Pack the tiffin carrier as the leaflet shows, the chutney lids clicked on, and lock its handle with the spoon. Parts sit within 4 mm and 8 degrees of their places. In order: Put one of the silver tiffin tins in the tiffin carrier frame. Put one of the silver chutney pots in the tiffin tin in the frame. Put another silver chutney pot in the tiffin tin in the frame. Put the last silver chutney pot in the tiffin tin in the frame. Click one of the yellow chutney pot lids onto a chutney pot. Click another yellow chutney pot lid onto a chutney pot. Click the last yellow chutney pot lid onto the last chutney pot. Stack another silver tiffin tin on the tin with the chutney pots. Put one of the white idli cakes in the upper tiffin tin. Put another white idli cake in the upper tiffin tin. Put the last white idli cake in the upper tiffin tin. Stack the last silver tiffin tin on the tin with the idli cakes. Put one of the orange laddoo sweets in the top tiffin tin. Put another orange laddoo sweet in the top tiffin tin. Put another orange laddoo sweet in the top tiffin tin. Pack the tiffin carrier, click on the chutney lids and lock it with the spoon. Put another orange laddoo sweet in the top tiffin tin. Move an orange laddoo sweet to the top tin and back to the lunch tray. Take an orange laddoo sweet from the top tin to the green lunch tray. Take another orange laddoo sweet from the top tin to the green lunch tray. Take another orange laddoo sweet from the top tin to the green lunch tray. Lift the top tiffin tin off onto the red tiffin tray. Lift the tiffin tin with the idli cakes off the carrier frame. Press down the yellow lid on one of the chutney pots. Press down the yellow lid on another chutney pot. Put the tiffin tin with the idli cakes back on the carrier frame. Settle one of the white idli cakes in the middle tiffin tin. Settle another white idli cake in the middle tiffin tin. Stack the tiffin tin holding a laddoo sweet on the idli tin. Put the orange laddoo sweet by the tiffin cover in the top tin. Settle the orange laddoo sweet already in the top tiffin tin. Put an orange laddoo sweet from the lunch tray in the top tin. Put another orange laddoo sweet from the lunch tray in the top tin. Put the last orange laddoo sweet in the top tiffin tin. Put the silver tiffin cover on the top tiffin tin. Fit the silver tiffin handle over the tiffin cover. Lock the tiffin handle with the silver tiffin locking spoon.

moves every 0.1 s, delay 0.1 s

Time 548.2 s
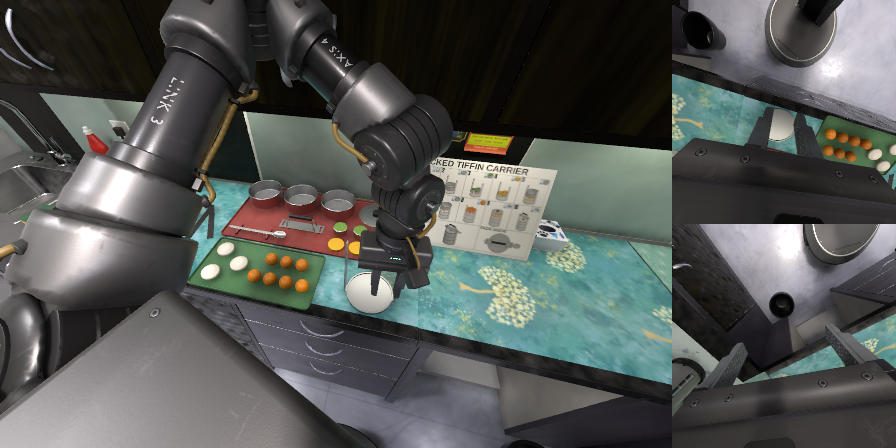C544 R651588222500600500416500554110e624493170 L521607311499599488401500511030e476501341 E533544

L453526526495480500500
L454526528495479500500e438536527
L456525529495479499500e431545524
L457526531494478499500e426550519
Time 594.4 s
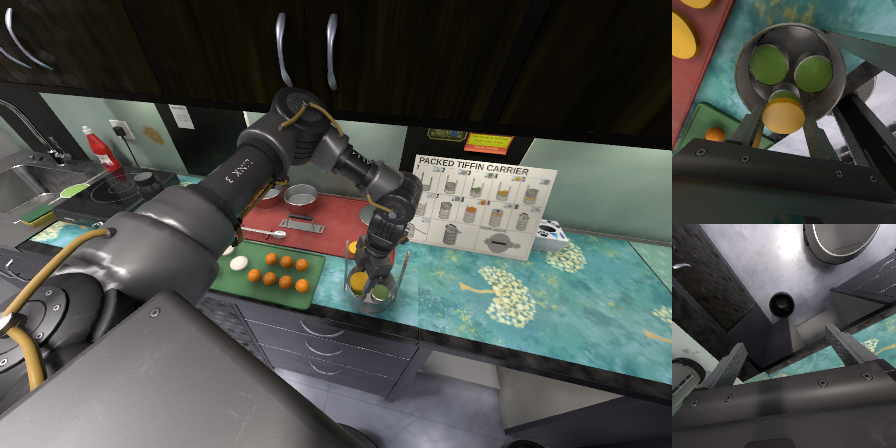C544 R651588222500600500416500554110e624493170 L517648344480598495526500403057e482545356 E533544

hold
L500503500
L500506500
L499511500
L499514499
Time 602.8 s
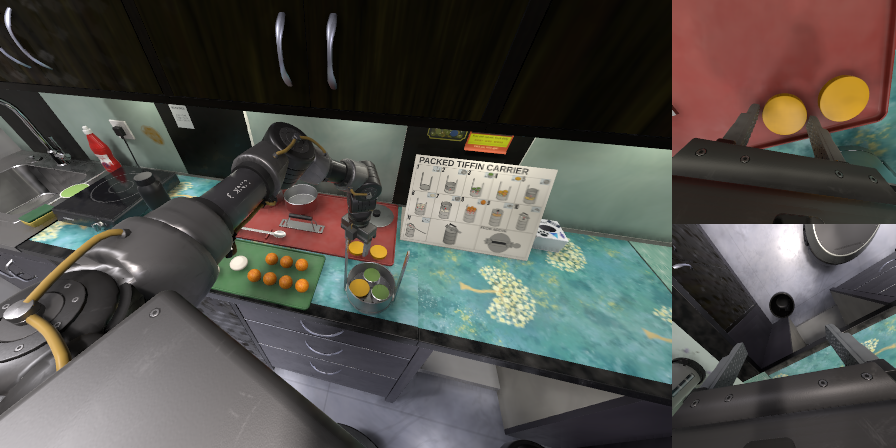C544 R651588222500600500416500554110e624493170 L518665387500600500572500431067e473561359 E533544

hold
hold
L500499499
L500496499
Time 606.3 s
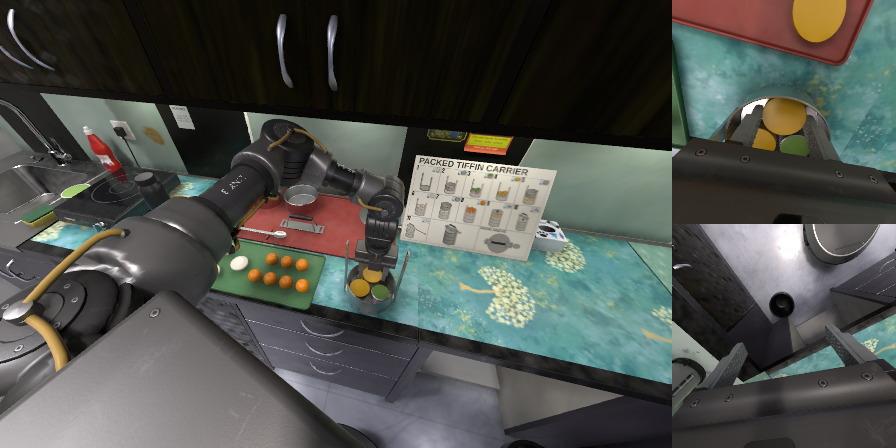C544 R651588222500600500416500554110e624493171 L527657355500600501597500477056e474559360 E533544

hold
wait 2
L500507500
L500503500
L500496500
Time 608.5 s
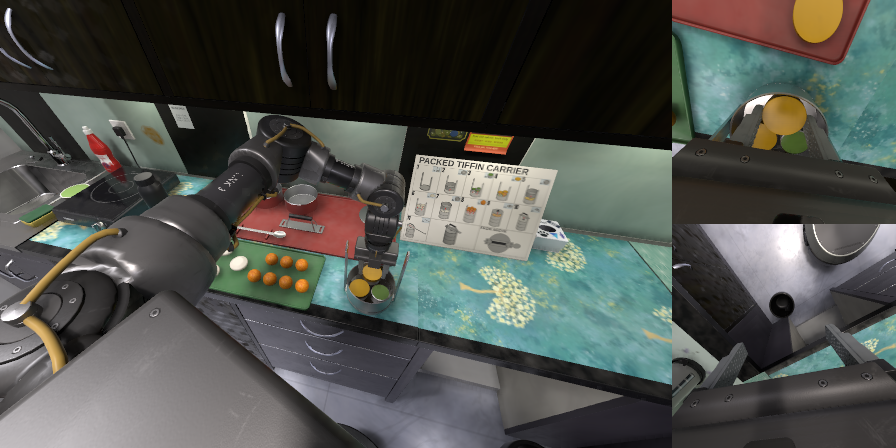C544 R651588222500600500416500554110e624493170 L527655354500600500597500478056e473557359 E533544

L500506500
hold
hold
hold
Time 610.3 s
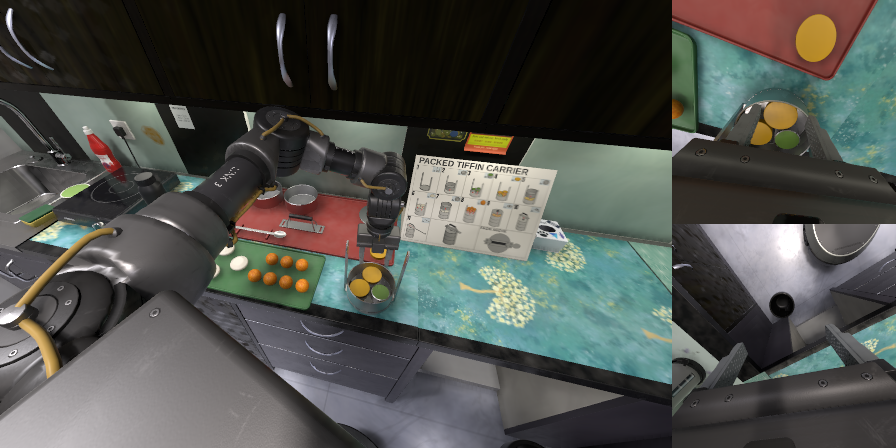C544 R651588222500600500416500554110e624493171 L528647362500600493600500493062e473554360 E533544

L512512547488471499500
L511512542491474497500
L510511537493476497500e543525478
L507507526496483498500e534519481
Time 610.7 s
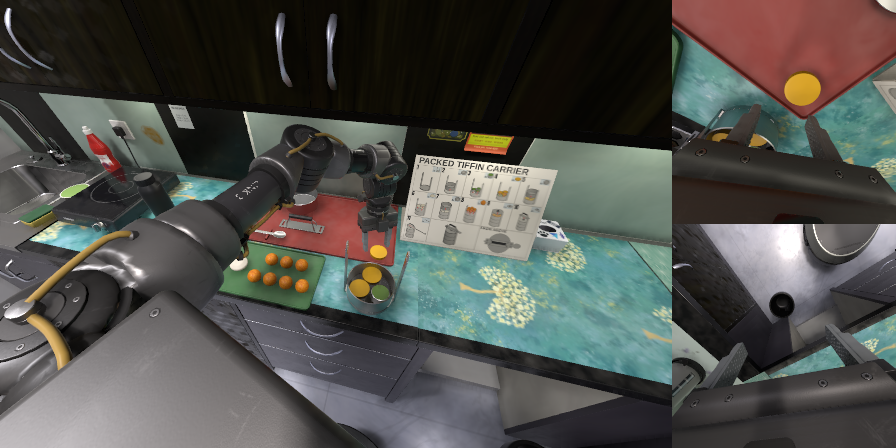C544 R651588222500600500416500554110e624493170 L533652379506597478596501530062e485562355 E533544

L506503516498491499500e523513485
L503501508e510506493
L501501503500499499500e502503498
hold
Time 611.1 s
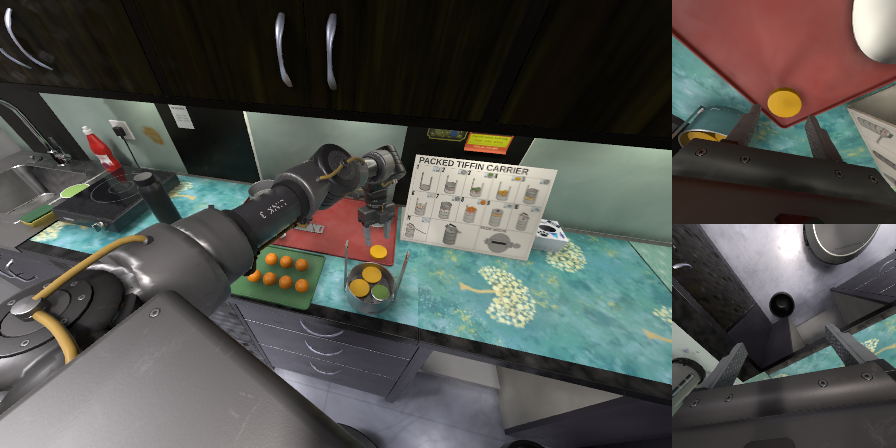C544 R651588222500600500416500554110e623493170 L535653386512596475590501544062e495567349 E533544

hold
hold
L500502499500500501505
L500505498
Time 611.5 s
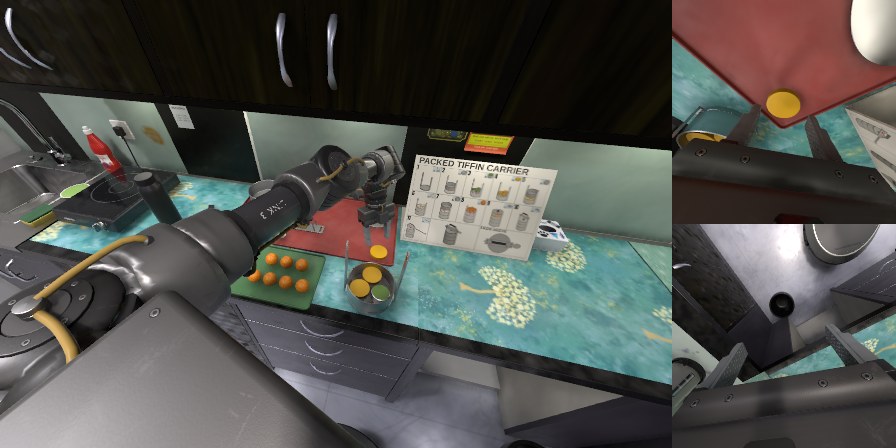C544 R651588222500600500416500554110e624493170 L535654387513596475590500544062e495567349 E533544

L501513496
L502519495
L503523495
L503521495
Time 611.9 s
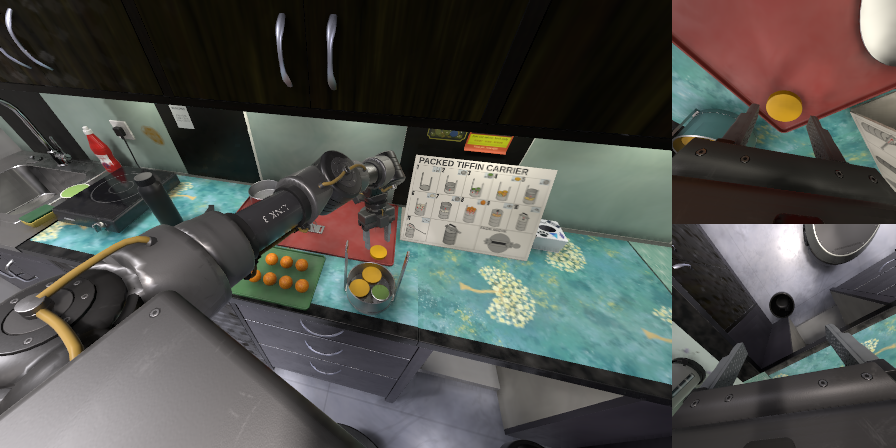C544 R651588222500600500416500554110e624493171 L535658385512596475590501544067e496570348 E533544

L502516496
L501508498
L500503499
L500501500
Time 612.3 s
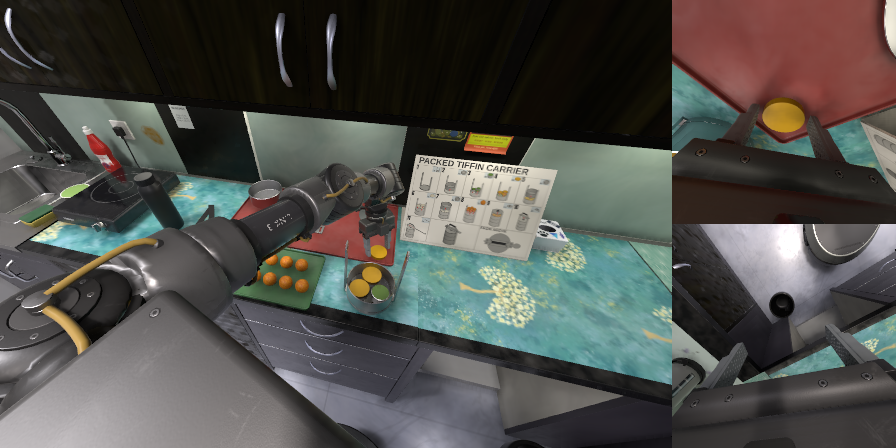C544 R651588222500600500416500554110e624493170 L536664384512596475590501544067e497575346 E533544

hold
hold
hold
L500499500500500500480
hold
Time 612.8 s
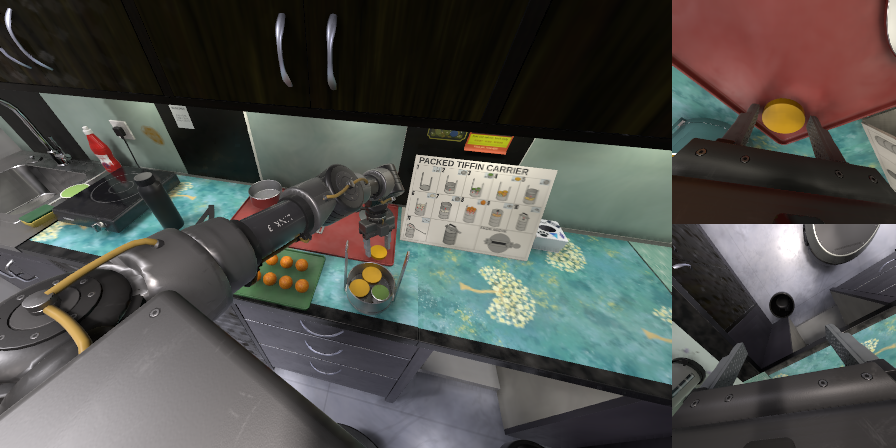C544 R651588222500600500416500554110e624493170 L536664384512596475590501544067e497575346 E533544

hold
hold
L500498500
L500495500
L499488498
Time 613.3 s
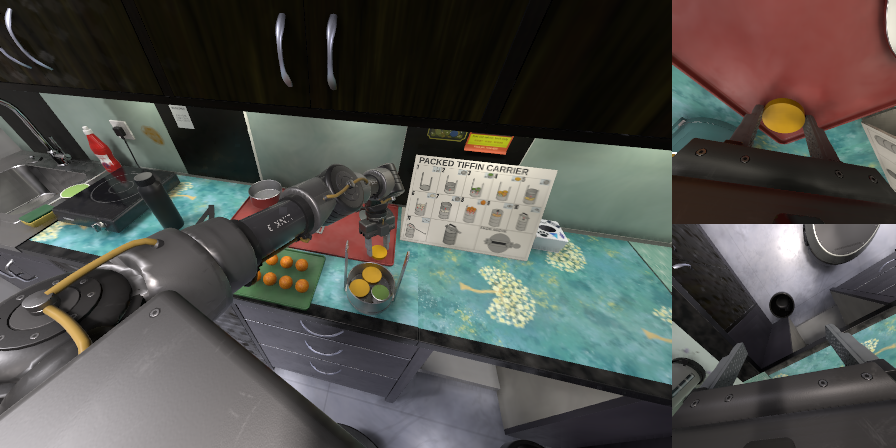C544 R651588222500600500416500554110e624493170 L536664384512596475590501544057e497575346 E533544

L499478493500499500500
L498471484500497500500
L497467475500496500500
L496467468500495500500
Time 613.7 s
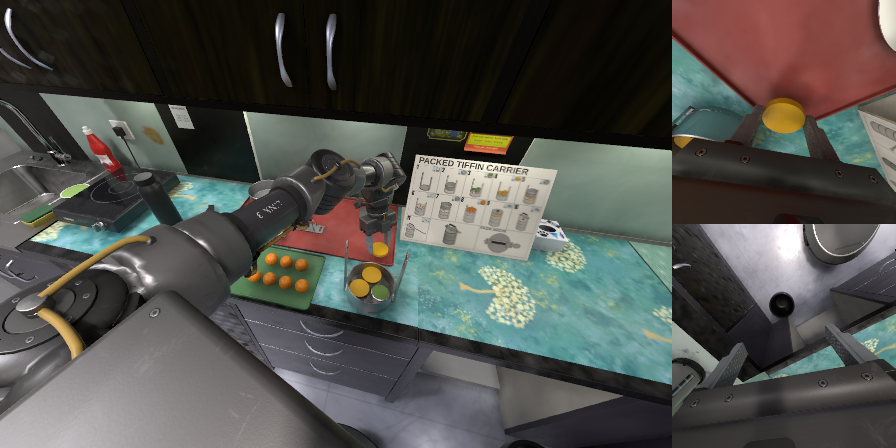C544 R651588222500600500416500554110e623493170 L536657381512596476589500546057e491568351 E533544

L496470458500494499500e445488521
L495477448500493499500e452487516
L492490440499494500500e461492510
L490499437498494500500e472499507
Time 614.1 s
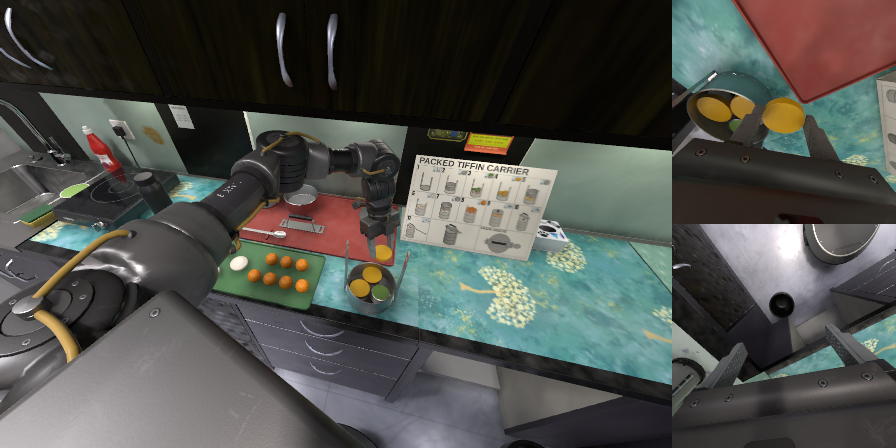C544 R651588222500600500416500554110e624493170 L535646367515596478585499553057e470563360 E533544

L490506443498495500500
L492507454498495500500
L494507469
L497505481499498501500
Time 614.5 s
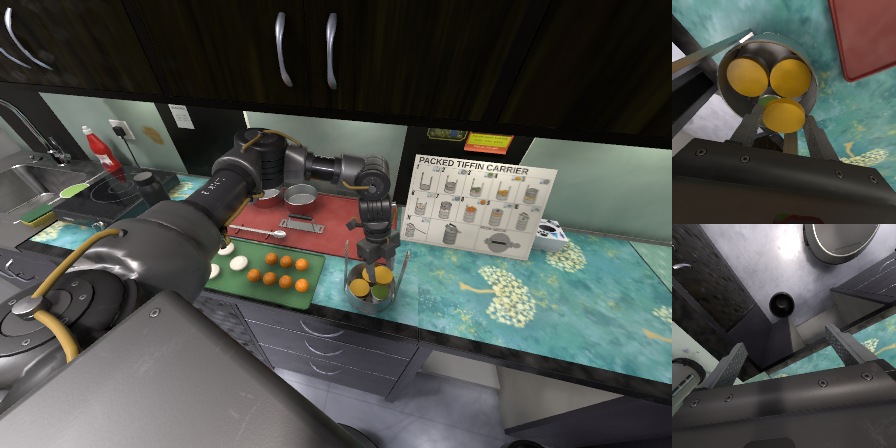C544 R651588222500600500416500554110e624493171 L532646346517596479581499559057e461564362 E533544

L499502491
hold
hold
hold
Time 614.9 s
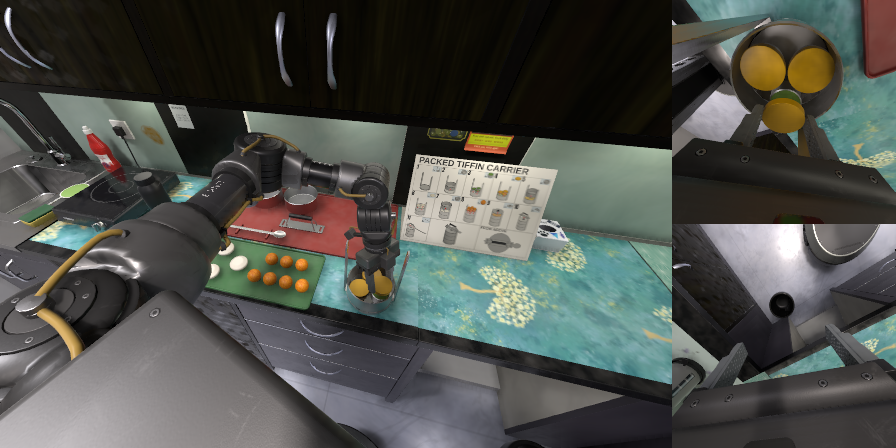C544 R651588222500600500416500554110e623493170 L531648341516596478580500560057e461565361 E533544

L500503500
L500507500
L501512499
L501515499
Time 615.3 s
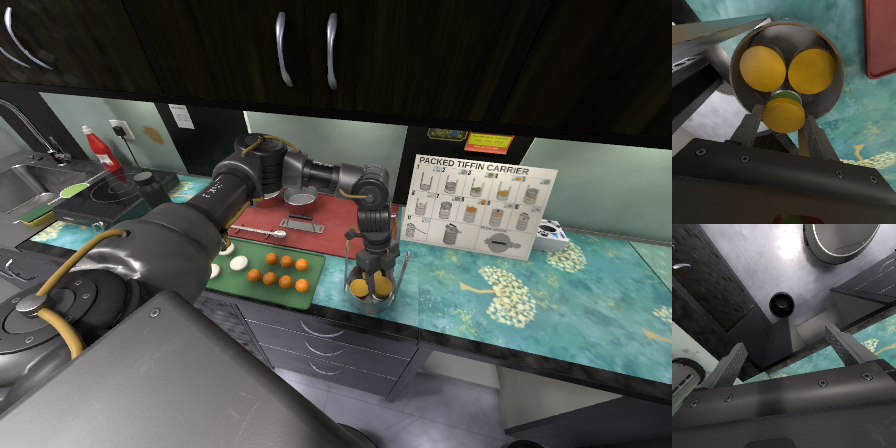C544 R651588222500600500416500554110e624493170 L531649341516596478580500560057e461566361 E533544

L501515499
L501512500
L500510500
L500509500
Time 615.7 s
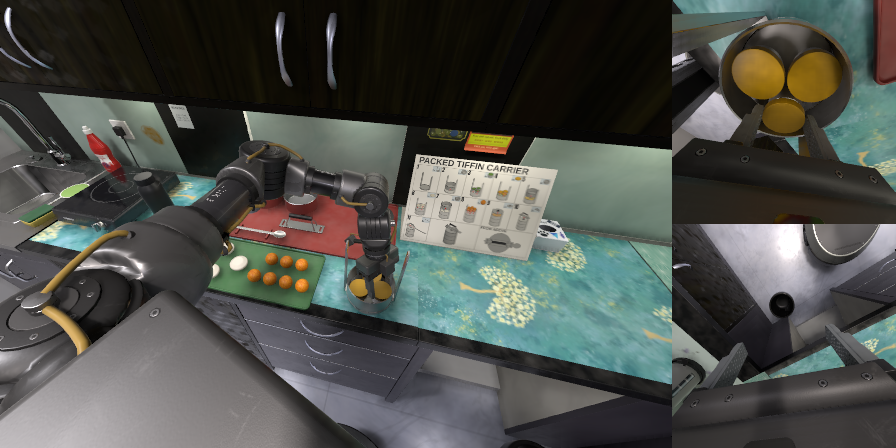C544 R651588222500600500416500554110e624493170 L531654340516596478580501560057e462569361 E533544

L500510500
L500510500
L500510499
L500511499
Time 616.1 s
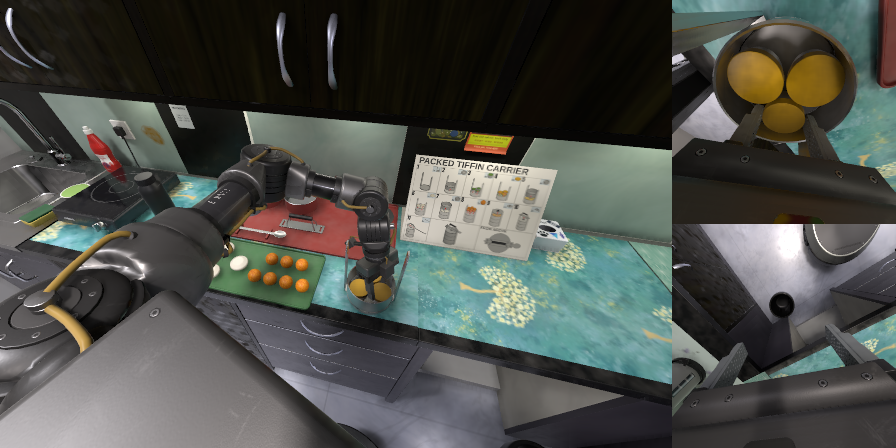C544 R651588222500600500416500554110e624493171 L532656341516596478580500560057e463571361 E533544

L500511499500500500500
hold
hold
L500509499
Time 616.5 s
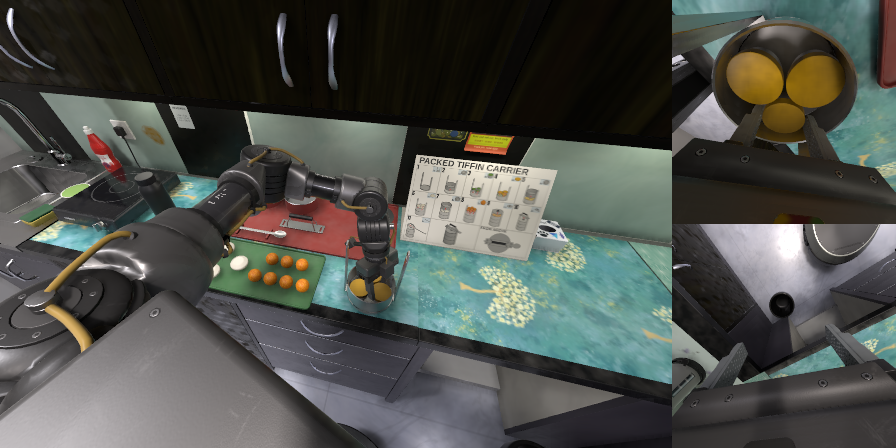C544 R651588222500600500416500554110e624493171 L532656341517596478580500560057e462571361 E533544

L500506499
L499499500
L499492500
L499484500
L500480500
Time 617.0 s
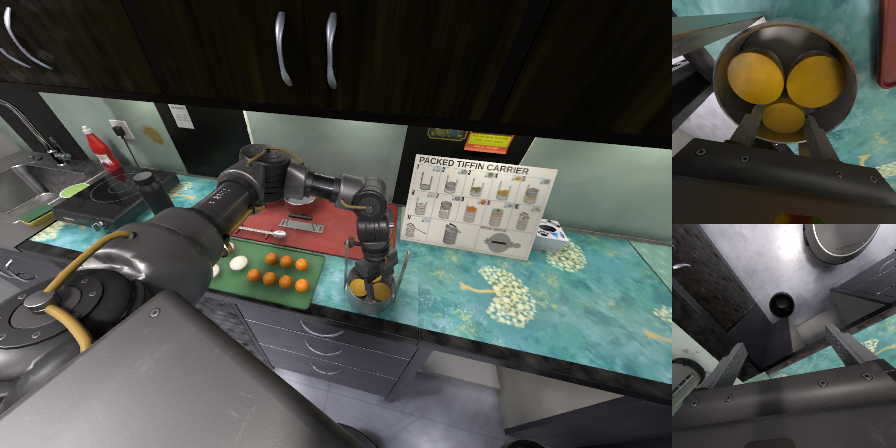C544 R651588222500600500416500554110e623493170 L531655340517596478580500560057e461571360 E533544

L500484499
L500491499
L500496500
hold
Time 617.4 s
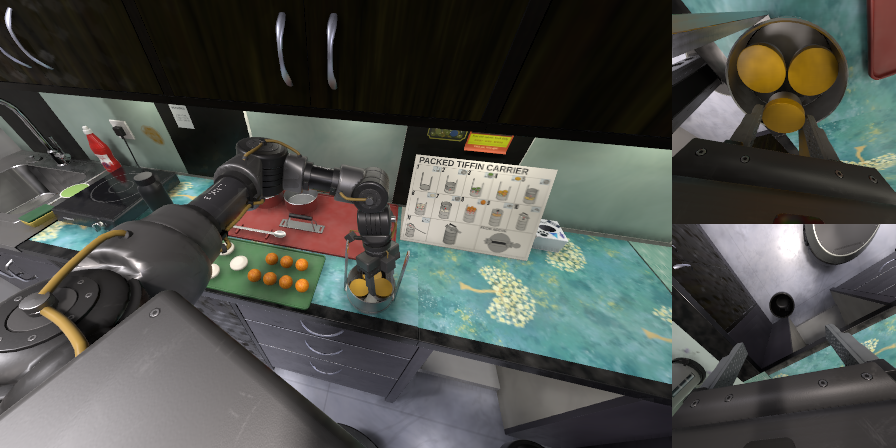C544 R651587222500600500416500554110e624493171 L531650340517596478580500560057e461567361 E533544

hold
hold
L500501500
L500504500
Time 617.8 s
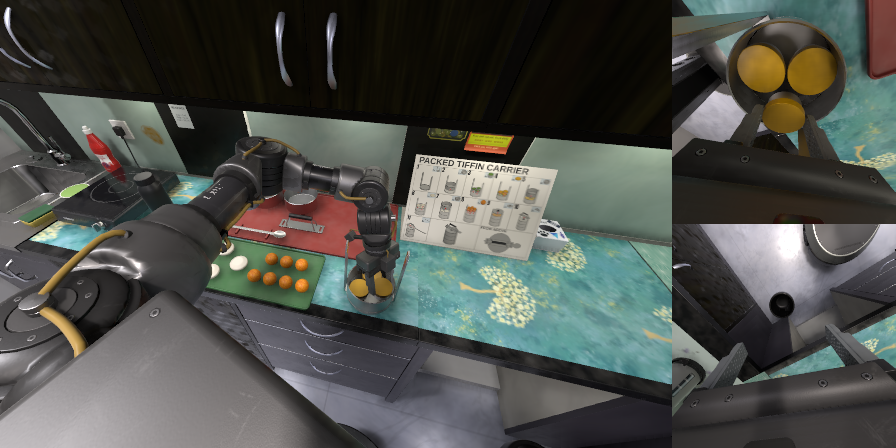C544 R651588222500600500416500554110e624493170 L531649340517596478580500560057e461567361 E533544

L500510500
L499514500
L499515500
L499512500
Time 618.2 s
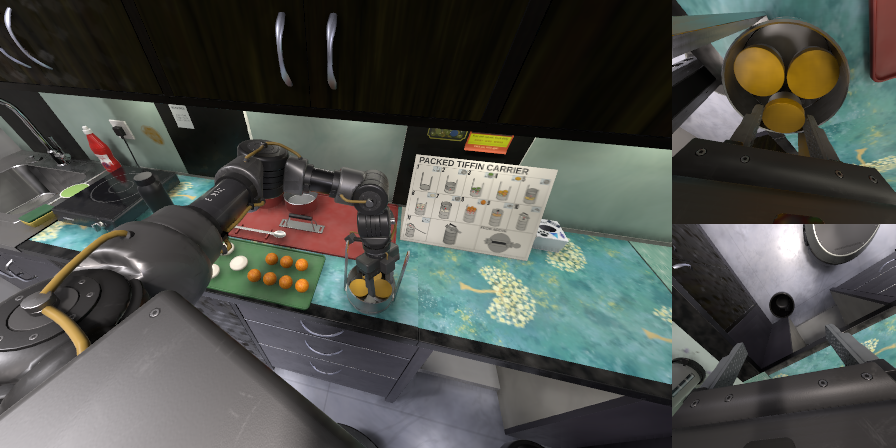C544 R651588222500600500416500554110e623493170 L531653340517596478580500560057e461569361 E533544

L500508500
L500505499
hold
hold
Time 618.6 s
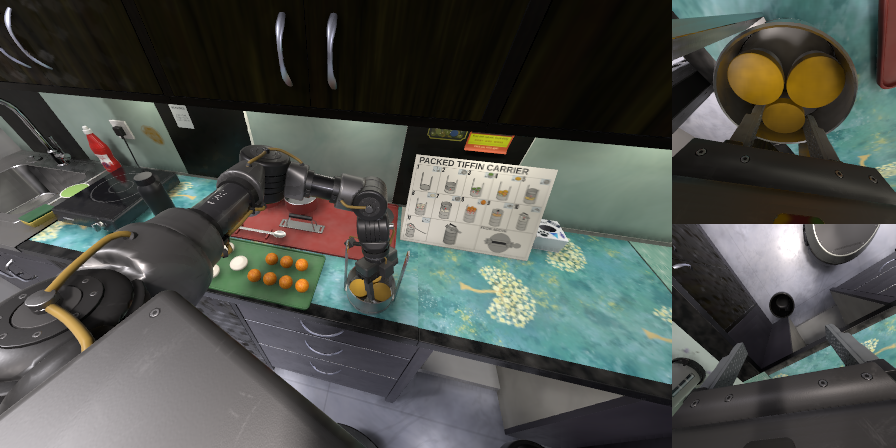C544 R651588222500600500416500554110e624493170 L531656340517596478580500560057e462571360 E533544

L499501500500500500510
L499501500500500500505
hold
hold
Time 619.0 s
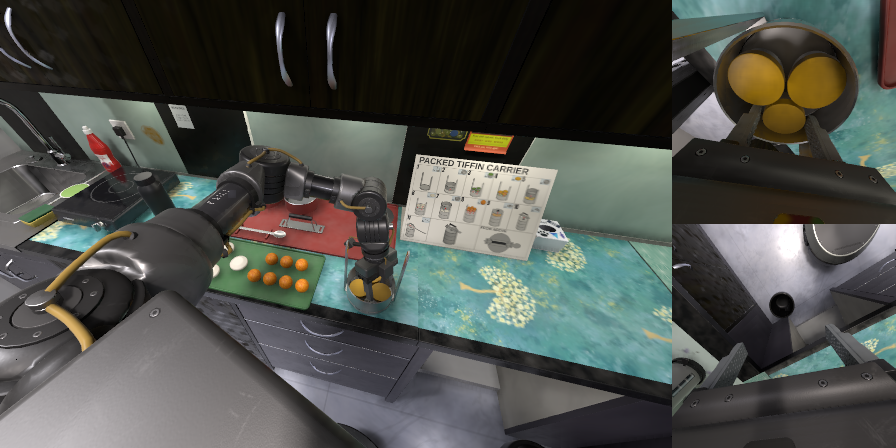C544 R651588222500600500416500554110e624493170 L531656340517596478580500560062e461572360 E533544

L500498500
L500495500
L500487501
L500478501e501482503
L499474508502503501500e503477503
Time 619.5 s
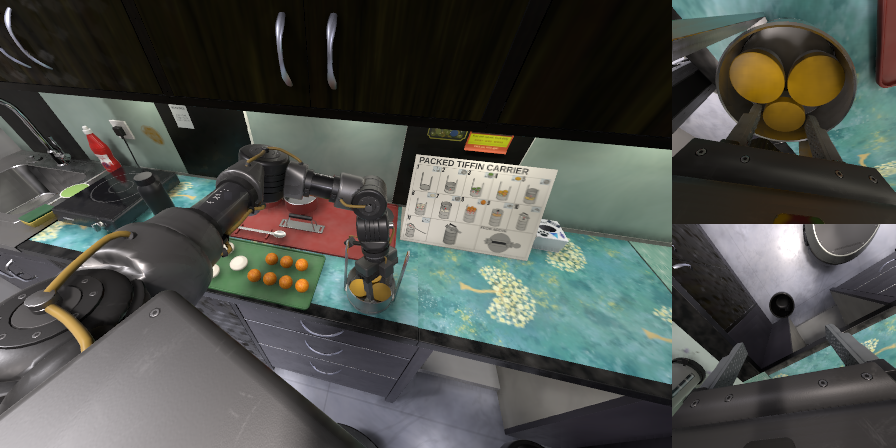C544 R651588222500600500416500554110e624493170 L531655340517596478580500560062e461571361 E533544

L496478520505508503500e508475502
L492487535508515505500e515469501
L487494549510521506500e516469500
L480499556512525506500e511473500
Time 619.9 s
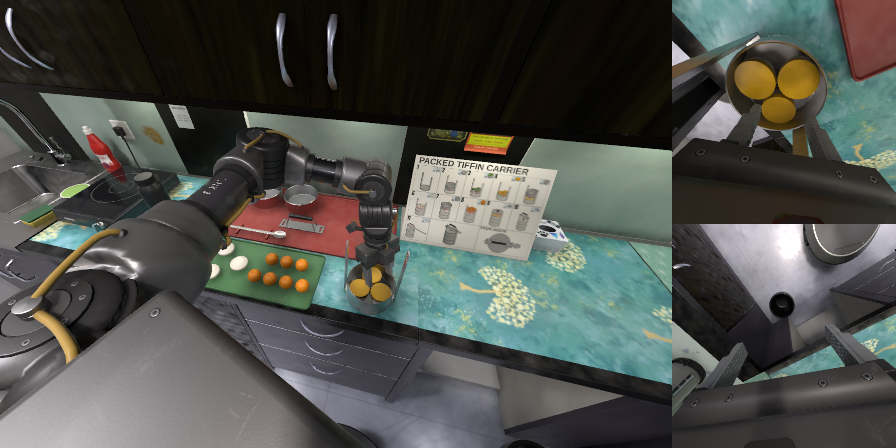C544 R651588222500600500416500554110e624493171 L530647347512598482585499552062e464561362 E533544

L472503556513525505500
L466504554513525504500
L461505552512524503500
L459503551512523502500
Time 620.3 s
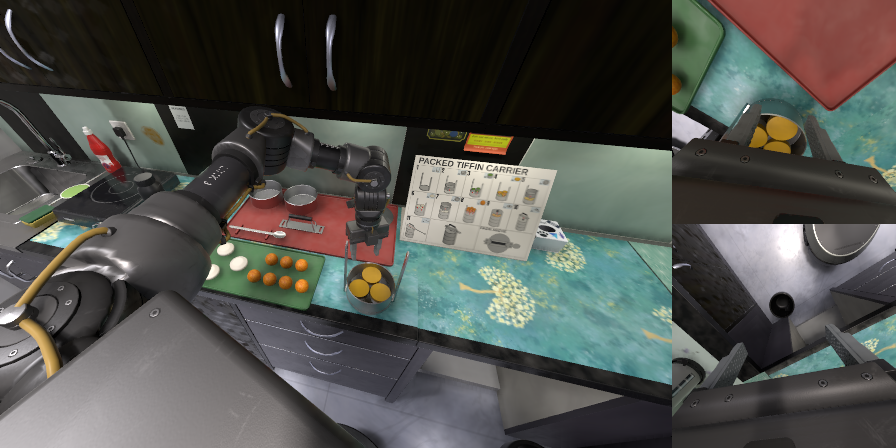C544 R651588222500600500416500554110e624493170 L520648368501600496598500522062e464553361 E533544

L459501549513522500500
L460497549514522499500
L461494550515522498500
L463492551516521497500
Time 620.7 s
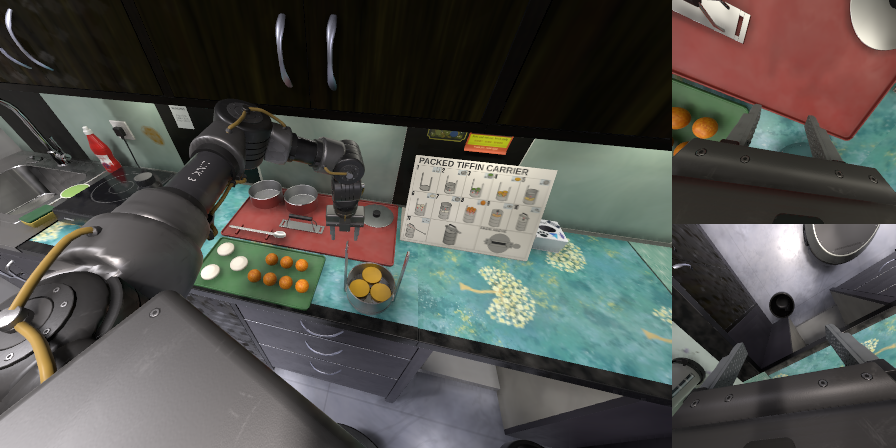C544 R651588222500600500416500554110e624493170 L505648387501599512600500491062e452551363 E533544

L465492551515520496500
L466493552513519496500
L467494553511518496500
L468496552509517496500
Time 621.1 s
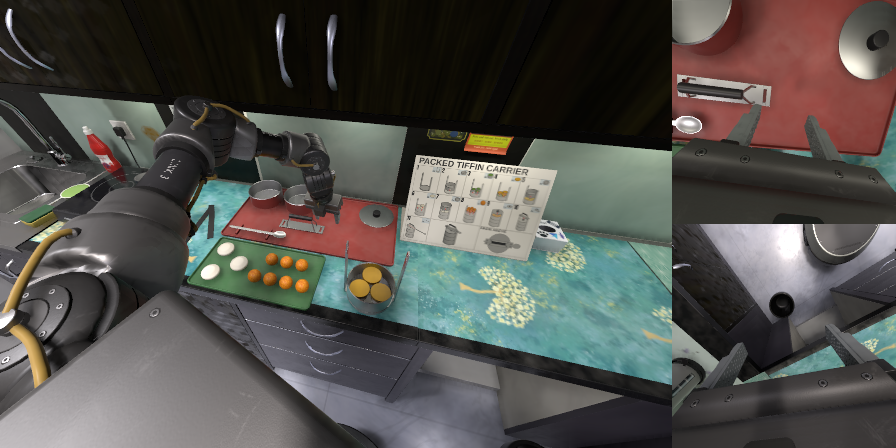C544 R651588222500600500416500554110e624493170 L491645407511595529594500465062e435550362 E533544

L469499551507516496500
L471501547505515497500
L476502540504513497500
L484501529503509498500
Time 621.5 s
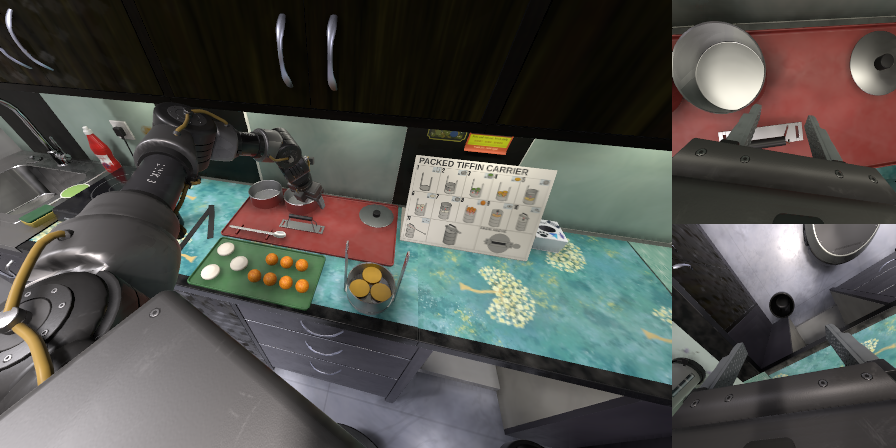C544 R651588222500600500416500554110e624493170 L479644427522591534584500445062e427553361 E533544

L490501518502505499500
L495500509501503500500
L498500503
hold
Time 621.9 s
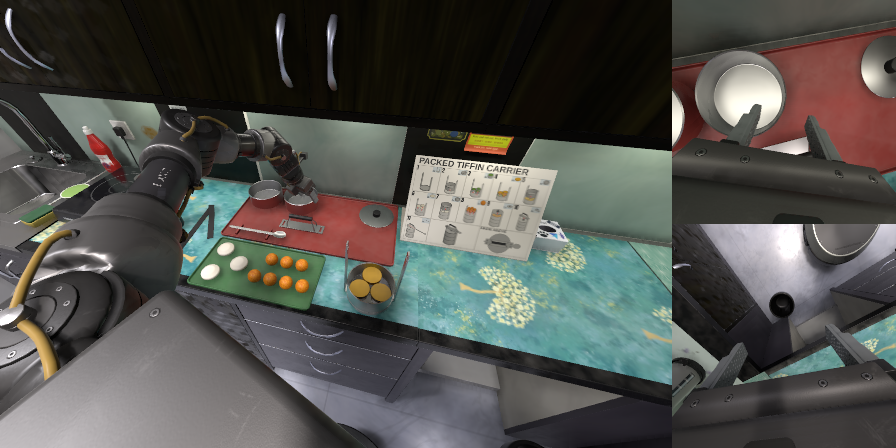C544 R651588222500600500416500554110e624493170 L474645435527590534578500438062e428555361 E533544

hold
hold
L501503501500500499468
L503507503
L505516505
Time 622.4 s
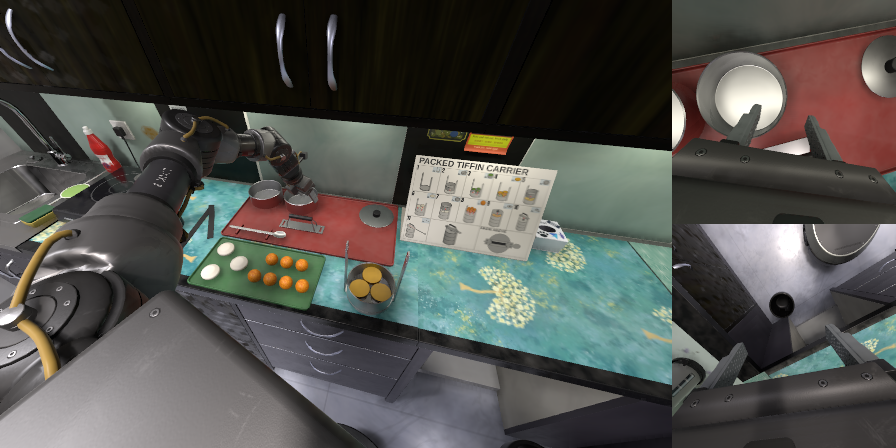C544 R651588222500600500416500554110e624493170 L474645436527590534578500437061e428556361 E533544

L507523508
L508527509
L508526510
L506520507
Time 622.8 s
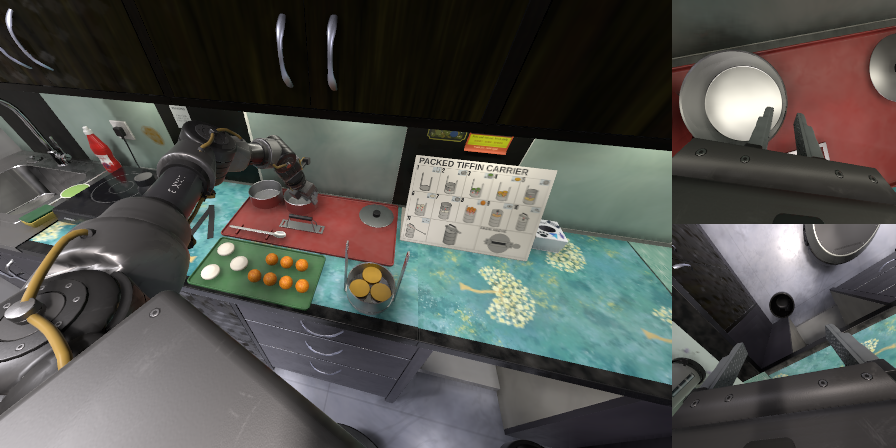C544 R651588222500600500416500554110e624493170 L476653438528590534578500437030e435562362 E533544

L504512504
L501504502
hold
hold
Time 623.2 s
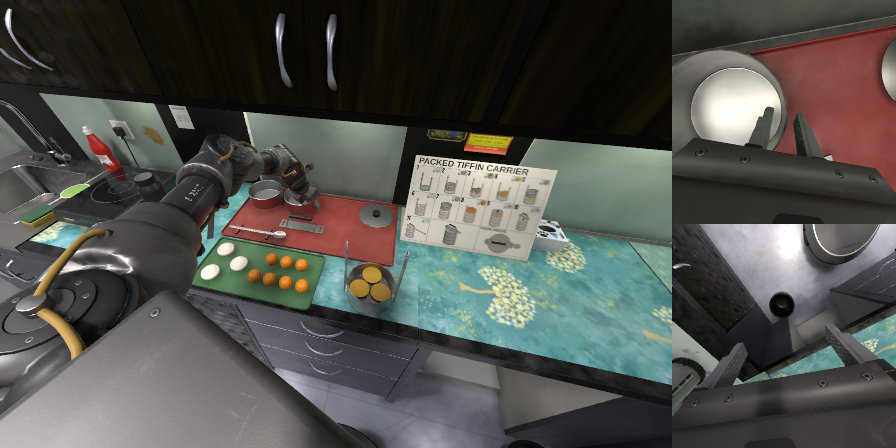C544 R651588222500600500416500554110e624493170 L478658440528590534578500437030e441568362 E533544

hold
L500500500500500500470
hold
hold
hold
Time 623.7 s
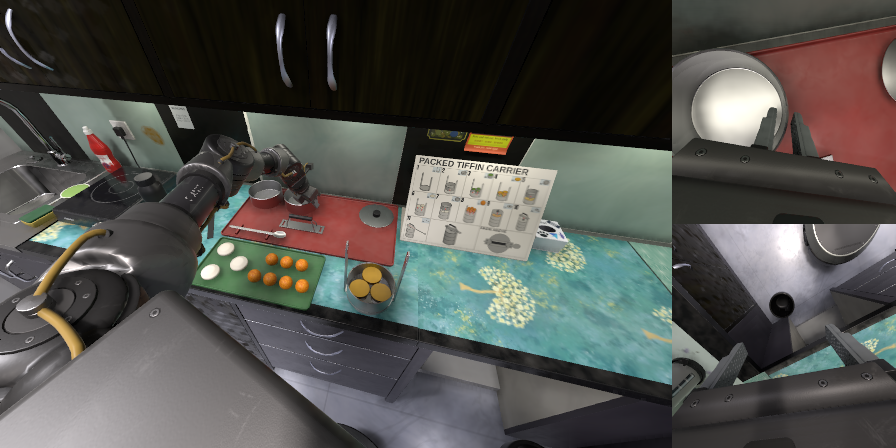C544 R651588222500600500416500554110e624493170 L478658440528590534578500437014e441568362 E533544

hold
hold
L500498500
L500496500
L500488499
